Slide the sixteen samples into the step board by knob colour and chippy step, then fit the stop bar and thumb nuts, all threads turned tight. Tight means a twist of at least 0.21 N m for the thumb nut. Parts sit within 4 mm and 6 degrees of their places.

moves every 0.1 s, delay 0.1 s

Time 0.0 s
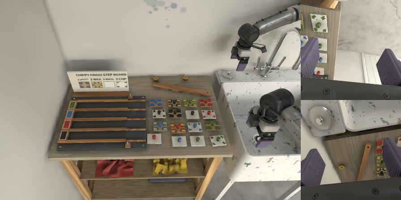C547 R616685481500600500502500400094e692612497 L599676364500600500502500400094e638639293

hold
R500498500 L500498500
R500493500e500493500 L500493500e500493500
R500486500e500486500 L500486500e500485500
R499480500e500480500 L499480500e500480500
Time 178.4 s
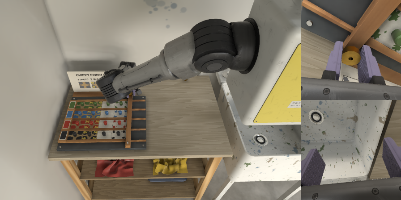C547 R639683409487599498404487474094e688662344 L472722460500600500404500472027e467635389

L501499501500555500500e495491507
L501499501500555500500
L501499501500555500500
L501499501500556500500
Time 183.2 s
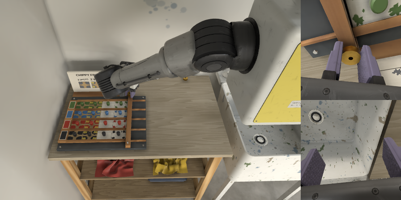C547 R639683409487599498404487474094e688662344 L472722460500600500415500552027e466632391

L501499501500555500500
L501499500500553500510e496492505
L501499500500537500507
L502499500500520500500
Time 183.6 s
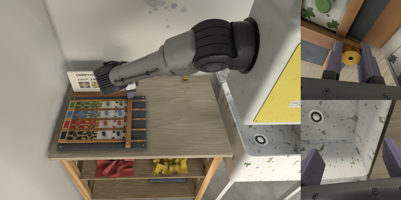C547 R639683409487599498404487474094e688662344 L472722460500600500480500598027e464630393

L502499500500508500500
L500500500500502500500
hold
L499500500
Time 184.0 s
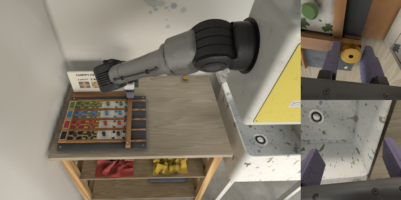C547 R640683409487599498404487474094e688662344 L472722460500600500499500600034e464629394

hold
hold
L500500500500495500500
L500500500500487500500
L500500500500470500500
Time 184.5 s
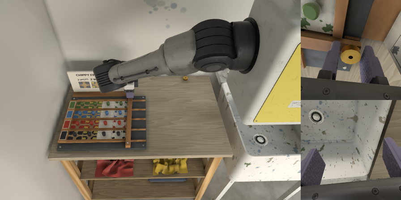C547 R640683409487599498404487474094e688662344 L472722460500600500493500600034e464629394

L500500500500454500500
L500500499500447500500
L500500499500445500500
L501500500500445500500
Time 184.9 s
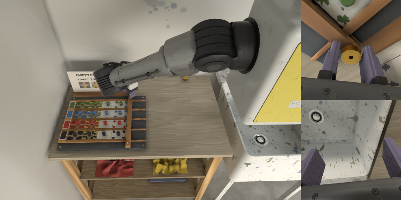C547 R640683409487599498404487474094e688662344 L472721460500600500431500573034e465631392

L501501500500445500500e502505498
L500500500500445500500
L499500500500445500500
L500500500500445500500
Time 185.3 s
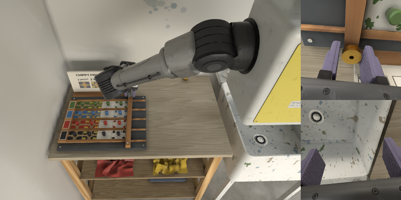C547 R640683409487599498404487474094e688662344 L472721460500600500400500498034e466633390

L500500500500444500500
L500500500500445500500
L500500500500445500500
L500500500500445500500
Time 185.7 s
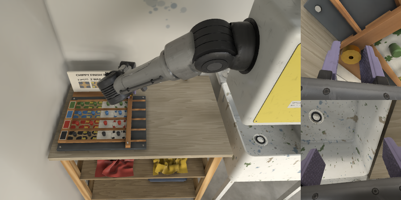C547 R640683409487599498404487474094e688662344 L472721460500600500434500425034e468637388

L500500500500445500500e505507497
L500500500500445500500
L500500500500445500500
L501501500500445500500
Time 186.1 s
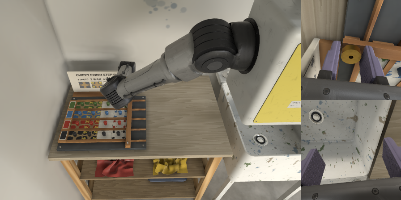C547 R639683409487599498404487474094e688662344 L472721460500600500512500401034e471640386

L500500500500448500488
L500500500500463500500
L500500500500481500500
L500500500500497501500
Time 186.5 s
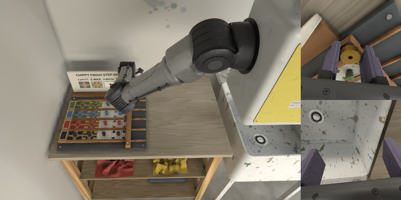C547 R640683409487599498404487474094e688662344 L472722460501600500569500428034e474645385

L500500500500510500500e496495502
L500500500500527500500
L500500500500542500500
L500500500500550500492
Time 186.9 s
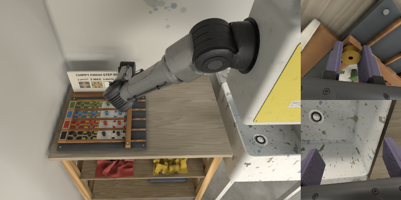C547 R640683409487599498404487474094e688662344 L472722460500600500548500412027e473643385

L500500500500551500500
L500500500500550500500
L500500500500550500500
L500500500500551500500
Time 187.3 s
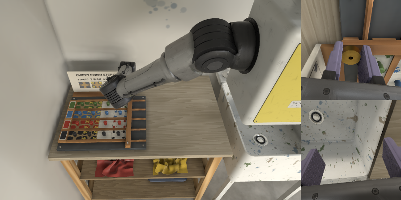C547 R640683409487599498404487474094e688662344 L472722460500600500475500403027e470640387

L500500500500551500500
L500500500500550500500e493490506
L500500501500548500500
L500500501500534500500
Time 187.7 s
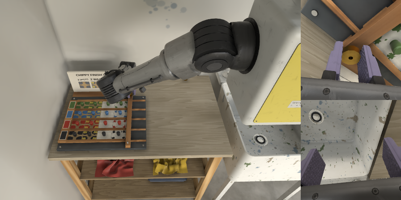C547 R639683409487599498404487474094e688662344 L472722460500600500415500447027e468636389

L500500501500519500500
L500500501500508500500
hold
hold
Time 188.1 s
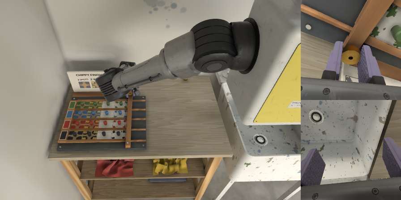C547 R640683409487599498404487474094e688662344 L472722460500600500404500471027e467635390

L500500501500507500500
L500500501500516500500
L500500501500524500500
L501500501500529500500
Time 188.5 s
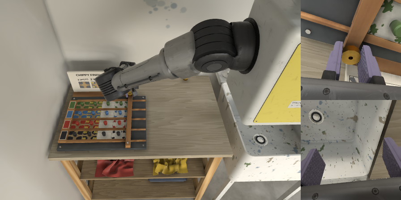C547 R640683409487599498404487474094e688662344 L472722460500600500401500487027e467634390

L501500501500532500500
L501500501500532500500
L501500501500532500500
L501500501500533500500
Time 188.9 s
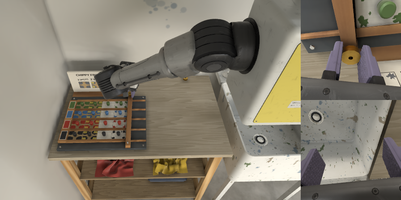C547 R639683409487599498404487474094e688662344 L472722460500600500406500534027e466633391

L501500501500533500500
L501500501500532500500
L501500500500527500500
L501500500500519500490
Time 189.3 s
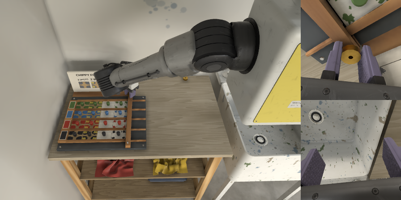C547 R640683409487599498404487474094e688662344 L472722461500600500430500571029e465632392

L500500499500511500490
L500500500500505500490
hold
hold
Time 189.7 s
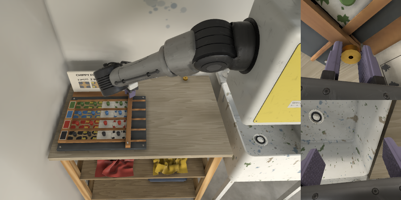C547 R640683409487599498404487474094e688662344 L472722460500600500439500579029e465631392

hold
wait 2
L500500500500501500513
hold
hold
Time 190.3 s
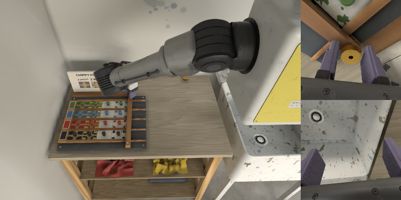C547 R640683409487599498404487474094e688662344 L472722460500600500440500580041e465631392

hold
L500494500
L501484500
L506480503500498499514
